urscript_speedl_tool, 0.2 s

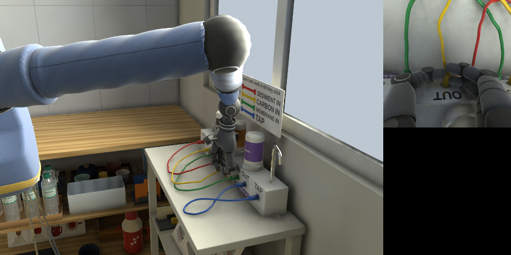R 113 594 1208, -7 99 15, -36 -16 92, 2, tips 0 -14 159, 15 6 159, -15 14 160. Base. Camera 641, 0 33 94, 100 0 0

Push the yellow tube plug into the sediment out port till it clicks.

speedl(in_tool([-0.002, 0.001, 0.000, 0.00, 0.00, 0.00]), a=5)
rq_move(255)
set_thumb([0.000, 0.000, 0.000])
set_index([0.000, 0.000, 0.000])
set_middle([0.000, 0.000, 0.000])
set_base([0.000, 0.000, 0.00])
